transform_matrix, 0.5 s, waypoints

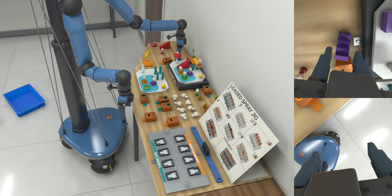R 388 -402 903, 0 0 -100, -5 -100 0, 94. L 621 313 879, 0 0 -100, 10 -100 0, 43. Base. Camera 680 -1437 1894, -13 75 -64, 98 18 1
right matrix: 0.999 -0.055 0.002 0.388 -0.055 -0.999 -0.002 -0.402 0.002 0.001 -1.000 0.903; gripper: 0.094
left matrix: 0.995 0.097 0.000 0.621 0.097 -0.995 -0.002 0.313 0.000 0.002 -1.000 0.879; gripper: 0.043
base: 0.000 0.000 0.000

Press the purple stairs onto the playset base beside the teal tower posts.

right matrix: 0.999 -0.055 0.002 0.388 -0.055 -0.999 -0.001 -0.402 0.002 0.001 -1.000 0.903
left matrix: 0.994 0.105 0.001 0.622 0.105 -0.994 -0.001 0.313 0.000 0.002 -1.000 0.827
